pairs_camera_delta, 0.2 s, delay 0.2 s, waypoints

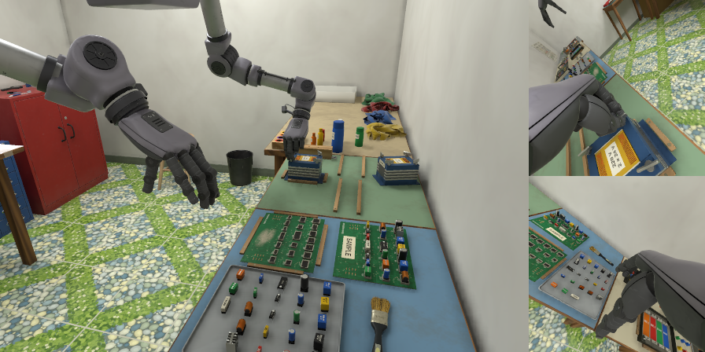R -141 24 573, 2 92 39, 96 9 -25, 96, tips 15 -12 123, 26 105 124, 5 106 125, -16 106 122, -40 102 103. L 97 -73 1268, 3 92 40, 44 -37 82, 0, tips 15 -39 124, 21 -52 126, 5 -50 125, -12 -43 55, -28 -41 51. Base. Camera 1316, -2 -92 -40

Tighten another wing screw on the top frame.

R: position x=-1 y=+0 z=+0 rotation rx=+0.0 ry=+0.0 rz=+0.2 thumb thumb_x=+0 thumb_y=+0 thumb_z=+0 | L: position x=-1 y=-1 z=+1 rotation rx=+0.5 ry=+14.4 rz=+6.8 thumb thumb_x=+4 thumb_y=-29 thumb_z=-15 index index_x=-2 index_y=+19 index_z=-9 middle middle_x=+0 middle_y=+13 middle_z=-7 ring ring_x=+0 ring_y=+0 ring_z=+0 little little_x=+0 little_y=+0 little_z=+0
